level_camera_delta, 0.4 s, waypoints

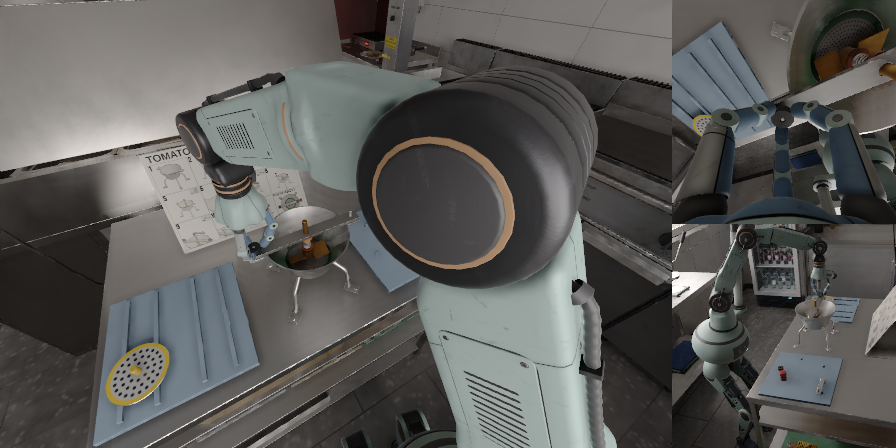R -174 421 350, 0 100 0, 88 0 -47, 24, tips 0 -19 147, 14 9 146, -21 9 147. Base. Camera 632, 0 71 70, 100 0 0

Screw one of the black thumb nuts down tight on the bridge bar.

R500499499499431500514t500492500i508504500m499504500
